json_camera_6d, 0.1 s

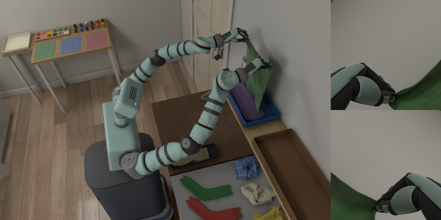R 423 -181 1126, 88 3 48, 37 -67 -64, 0, tips 13 35 105, 17 42 105, 4 40 106. L 376 -330 1260, 92 15 36, -37 67 65, 0, tips 12 -35 105, 17 -42 105, 3 -38 105. Base. Camera 2262, -9 -64 -76
{"right": {"position": [0.423, -0.181, 1.126], "rotation": [-0.304, -0.743, 0.596, 0.374, -0.669, -0.642], "gripper": 0.000, "thumb": [0.013, 0.035, 0.105], "index": [0.017, 0.042, 0.105], "middle": [0.004, 0.040, 0.106]}, "left": {"position": [0.376, -0.330, 1.260], "rotation": [0.145, 0.727, -0.671, -0.368, 0.669, 0.646], "gripper": 0.000, "thumb": [0.012, -0.035, 0.105], "index": [0.017, -0.042, 0.105], "middle": [0.003, -0.038, 0.105]}, "base": [0.000, 0.000, 0.000]}

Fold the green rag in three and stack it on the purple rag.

{"right": {"position": [0.410, -0.171, 1.134], "rotation": [-0.301, -0.745, 0.595, 0.437, -0.662, -0.609], "gripper": 0.000, "thumb": [0.016, 0.059, 0.095], "index": [0.016, 0.028, 0.099], "middle": [0.004, 0.032, 0.101]}, "left": {"position": [0.363, -0.318, 1.266], "rotation": [0.147, 0.721, -0.677, -0.431, 0.662, 0.612], "gripper": 0.000, "thumb": [0.016, -0.058, 0.095], "index": [0.016, -0.027, 0.098], "middle": [0.004, -0.031, 0.101]}, "base": [0.000, 0.000, 0.000]}
